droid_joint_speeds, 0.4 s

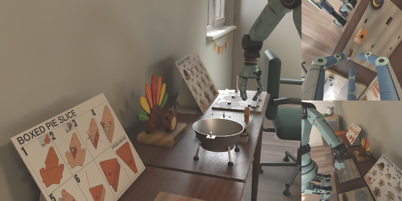R joints 45 13 112 18 56 -59, 292 -260 123, -1 17 -98, 100 4 0, 39, tips 0 -28 146, 24 14 146, -24 14 147. Torso joints 156. Base. Camera 101 1275 560, 39 -88 -28, -92 -40 -3

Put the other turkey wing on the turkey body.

[0.00, 0.06, 0.02, 0.02, -0.07, -0.03, 0.78, 0.000, 0.010, 0.000, -0.010, -0.005, 0.000, 0.012, -0.008, 0.000, 0.000, 0.000, 0.000, 0.000]
